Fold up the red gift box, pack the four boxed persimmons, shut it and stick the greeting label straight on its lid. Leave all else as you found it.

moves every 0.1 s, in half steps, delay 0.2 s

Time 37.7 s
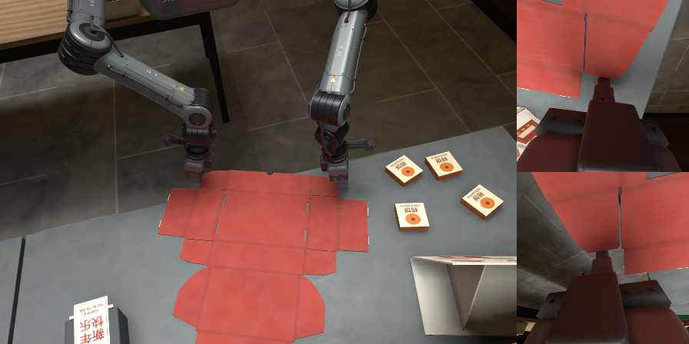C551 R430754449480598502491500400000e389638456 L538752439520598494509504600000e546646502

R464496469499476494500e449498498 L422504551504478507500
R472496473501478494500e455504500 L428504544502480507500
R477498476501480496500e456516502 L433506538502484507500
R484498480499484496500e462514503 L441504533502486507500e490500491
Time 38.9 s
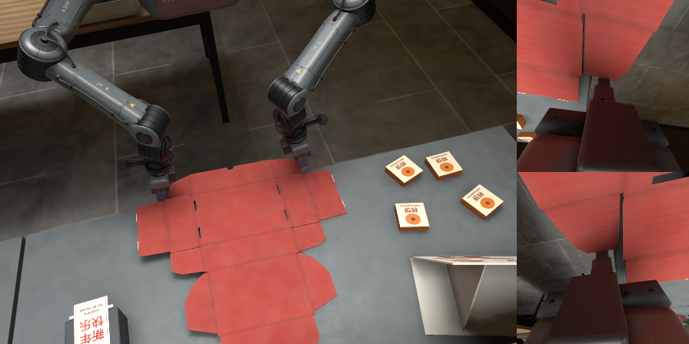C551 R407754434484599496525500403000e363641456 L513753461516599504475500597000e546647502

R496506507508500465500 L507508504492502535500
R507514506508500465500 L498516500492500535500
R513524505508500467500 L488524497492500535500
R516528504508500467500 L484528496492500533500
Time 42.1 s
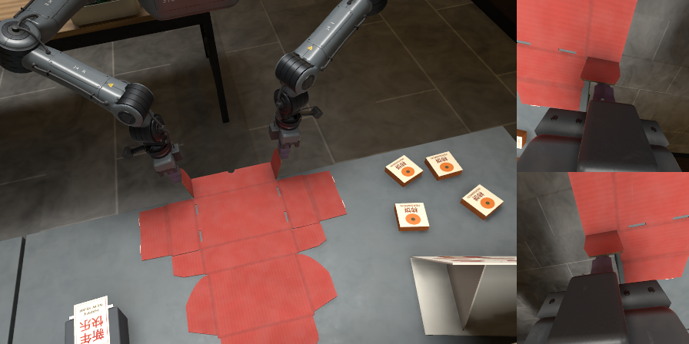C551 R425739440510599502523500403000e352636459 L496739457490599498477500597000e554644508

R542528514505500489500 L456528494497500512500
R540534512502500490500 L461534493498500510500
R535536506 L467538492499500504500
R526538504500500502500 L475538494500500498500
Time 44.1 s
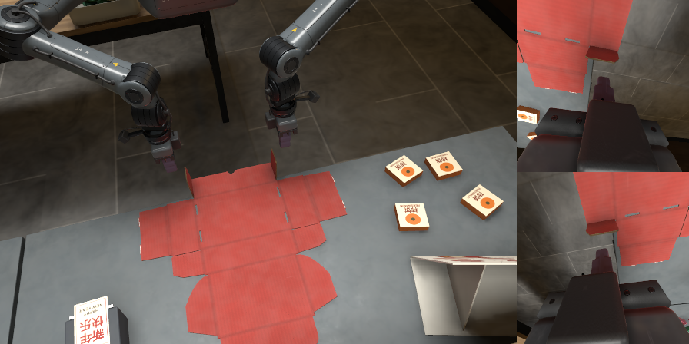C551 R421728439501600500523500403000e357627458 L499728458500600500477500597000e549630503

hold
R498500493498500500500 L505500495498500500500
R482502457488502497500 L532502469488498497500
R468504420476504496500 L562506439477496492500
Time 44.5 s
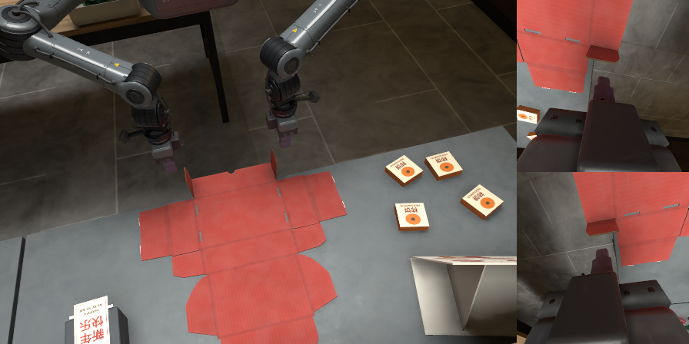C551 R421728439500600500523500403000e357627458 L500728458500600500477500597000e549630503

R472512403472506495500 L566512421473494492500
R481522399472508495500 L559522415471494491500
R493530400470506495500 L550528411471494491500e495520495
R499534399470506495500e516526494 L545534408471494491500e486524489
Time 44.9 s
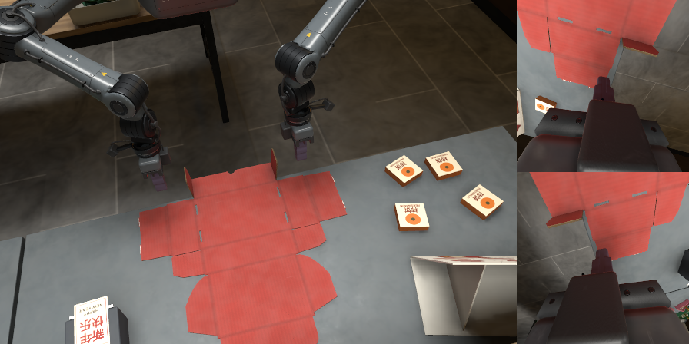C551 R415730422503599483519483403000e353628459 L512730444505599484474516595000e552631506

R503536400470506495500e524526493 L541534407471494491500e486528489
R506534399470506495500e527532492 L541534407469494491500e482534488
R507536401470506495500e530538493 L536536408469494491500e477536484
R508534405470506495500 L534536409471494493500e470538480
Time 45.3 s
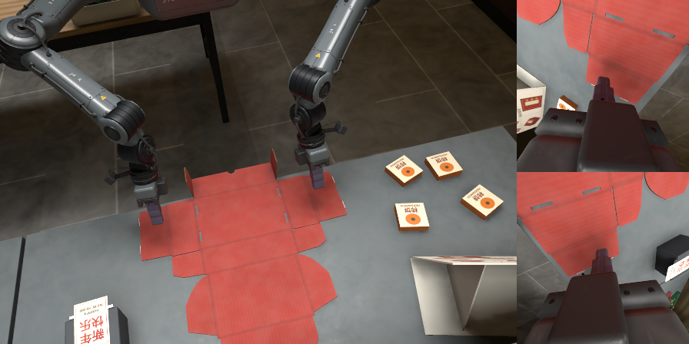C551 R415737399505593462514462408000e356634458 L522737424513593465472538588000e550636503

R511530418474506496500 L526528418475496494500
R512524433478504497500 L520522435479496493500
R509514463486502499500 L511514464
L501504488496500499500
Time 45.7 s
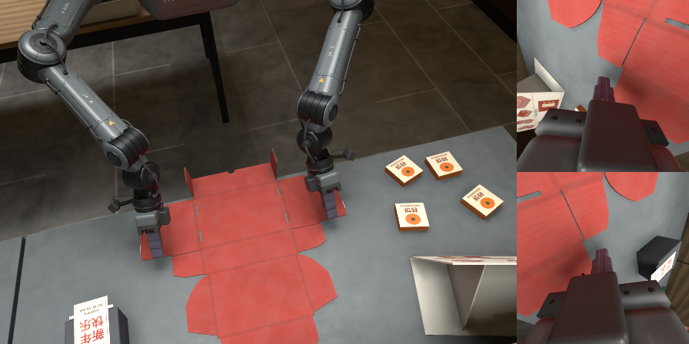C551 R417744380505583445508445417000e363642457 L529744405520583448471555578000e543644499

R504500499
hold
R502504500 L498504500
R506526499500500498500 L493526496498500500500
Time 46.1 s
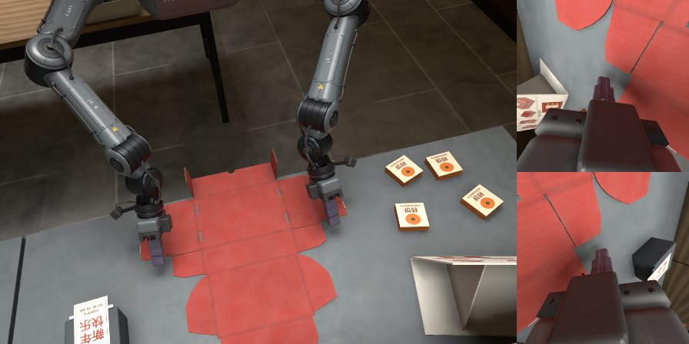C551 R417745377505581441508441419000e366645456 L530745403521581446471558576000e541647498

R511544498 L487544495
R512534503 L486534497
R516512504 L487512495
R524504504 L479504493
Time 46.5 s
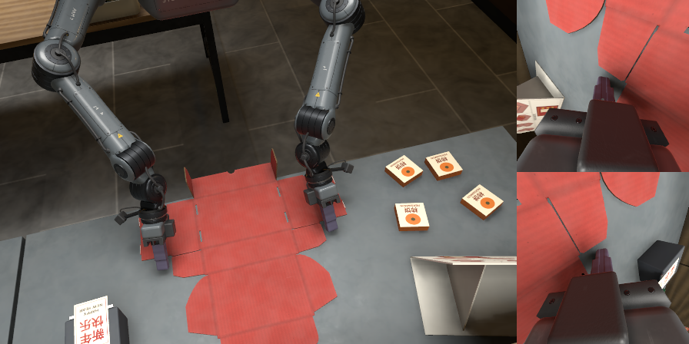C551 R419751377505581442507441419000e368649457 L528751402521581445471559576000e538651497

R530504505 L471504491500500502500
R523502506 L477502494
R523500506 L478500497
R523494506 L482494500
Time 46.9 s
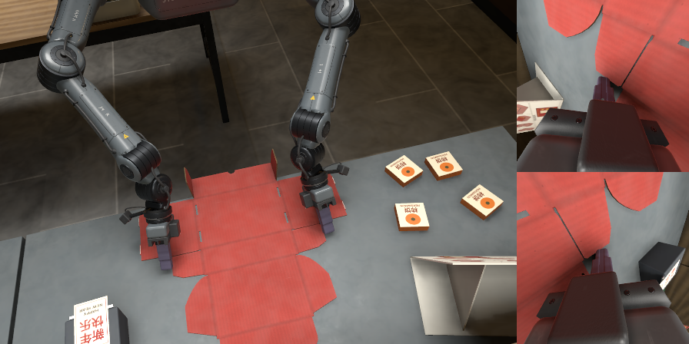C551 R421751377503581441507441420000e371651457 L526751401523580445471559575000e535653496

R523486506 L482484500
R519476505 L480474497
R500474498e499478496 L497470497
R504468499e497476497 L495470497e505476497
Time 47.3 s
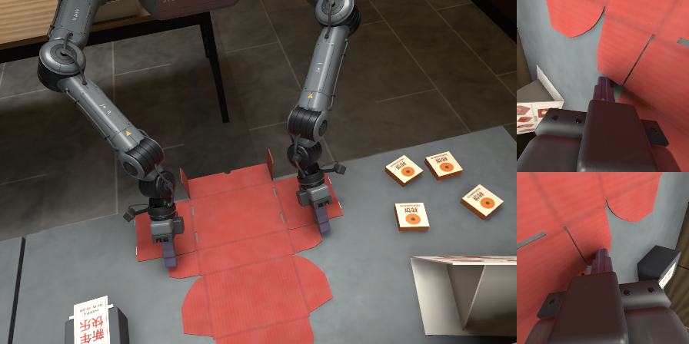C551 R424749378505581441507441419000e371650457 L523749401522581445471559575000e535652496

R504474501502498500500e494482499 L497476497502502500500
R484502496510490500500e492492500 L516502502510510502500
R466528488518482502500e496506501 L535528506517518506500
R474542490522482503500 L530542505521518507500
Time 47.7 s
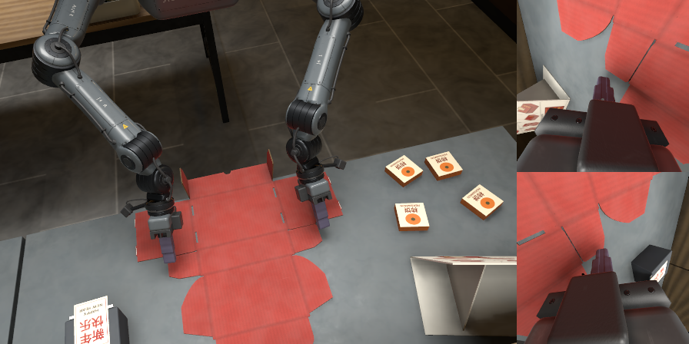C551 R424744378506582443509443419000e370645456 L523744400520582446472558577000e536647496

R495540497522486503500 L506540499521514507500
R514526503521492505500 L485526494521508505500
R521510505521498505500 L477508492521504505500
R521504507521500499500 L481500495514500510500
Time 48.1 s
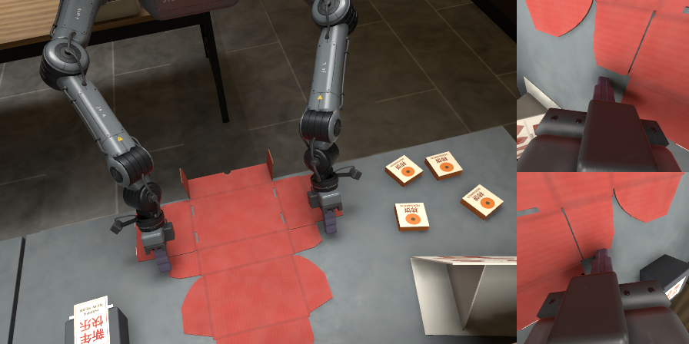C551 R420751376510590458520456412000e374649456 L527752401510590458479544587000e533651495

R512498509518500492500 L491492502505498512500
R507488506511500488500 L493484502499500514500
R504478501505500489500 L494474499497500512500
R508468500 L493468496
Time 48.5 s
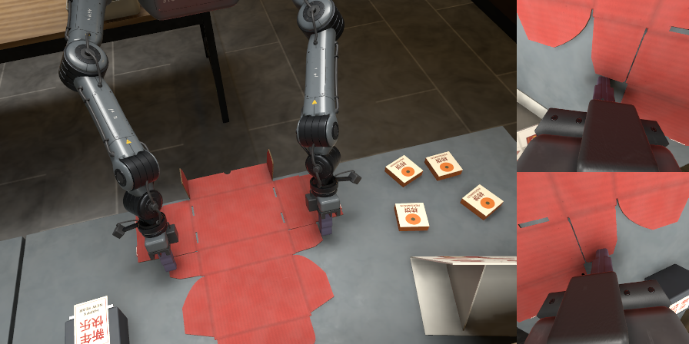C551 R424751377513595471520469407000e384651457 L524751400503594465477534591000e524653491

R516462502500500502500 L485464494500500500500
R521464505499500506500 L481464495501500494500
R530466505498500508500 L473468494502500492500
R535474508498500510500 L463472491502500490500
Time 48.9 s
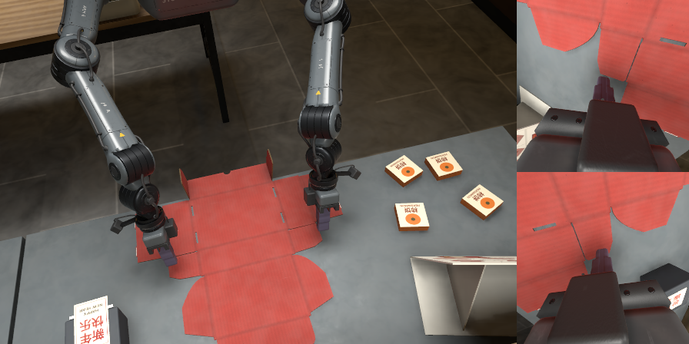C551 R426744377515595472519469407000e381647456 L521744399500593464476535591000e529649492

R541478510498500510500 L457478490502500490500
R547486511498500508500 L453486489502500492500
R549494512 L451494490
R551506512502500490500 L451506490498500510500
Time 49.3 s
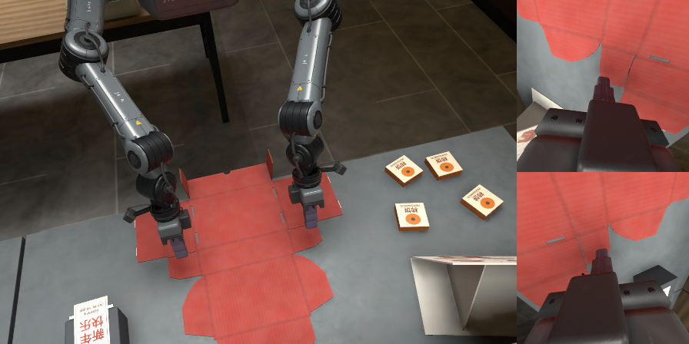C551 R434738379509595470521469407000e387643456 L513738397506594466478535591000e522645489

R551516512505500481500 L451516488495500519500
R547528511504500482500 L455526489496500518500
R541534508503500488500 L457534492497500512500
R531538507 L467540492
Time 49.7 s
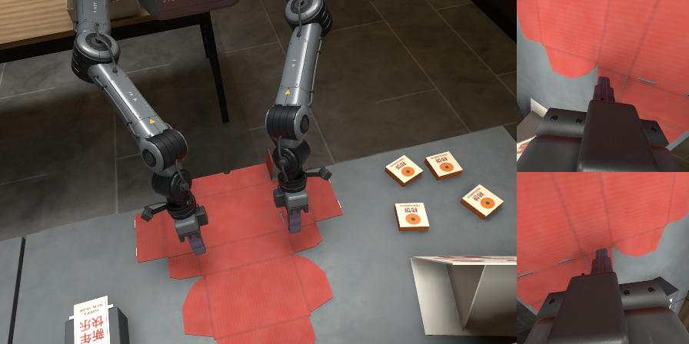C551 R446740382516595472519469407000e393646458 L502740395499593464475534591000e517647488

R523538506500500502500 L475540494500500498500
R516534504498500508500 L484534498502500492500
R510524502497500512500 L492524498502500490500
R506512501e531512516 L497510497502500492500e456512504
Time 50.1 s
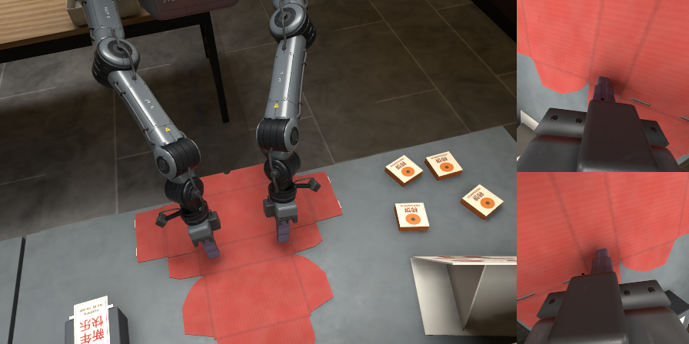C551 R452748383518595473518470406000e402653461 L495748393497593464475534591000e507654487

R500498500e497494497 L498498500e496494499
R487470495 L511470498500500502500e548468497
R483442494500500498500 L522444503e579448496
R476434490500500502500 L530432503499500496500
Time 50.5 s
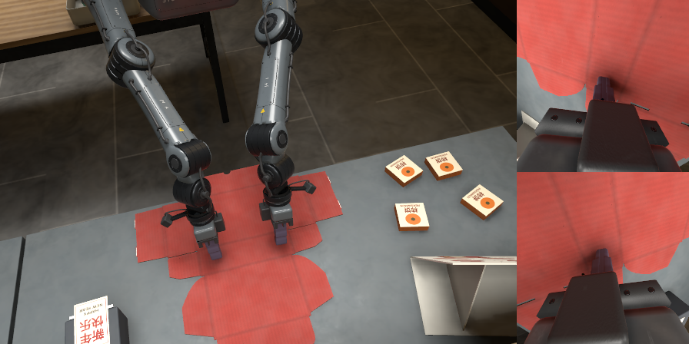C551 R452750384514595472519470407000e409657465 L494750393501594465476534591000e498657487

R469436493498500508500 L529436507502500490500
R464434496497500512500 L533434510502500490500
R457432492498500510500 L539430509502500492500
R448452486 L557452512501500494500
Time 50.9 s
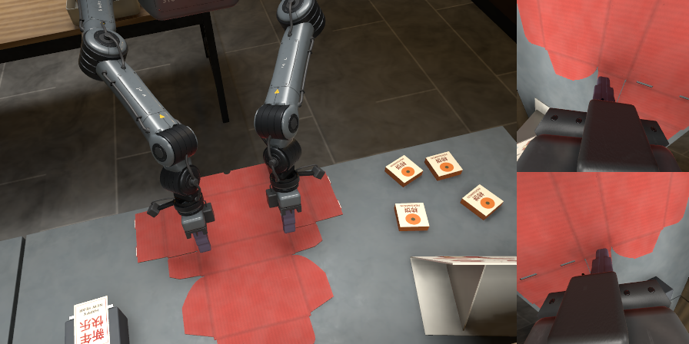C551 R447735382511595471520469407000e398645459 L501735394505594466477535591000e512646487

R438480485 L562480515
R456498494 L542496512
R486500499
hold
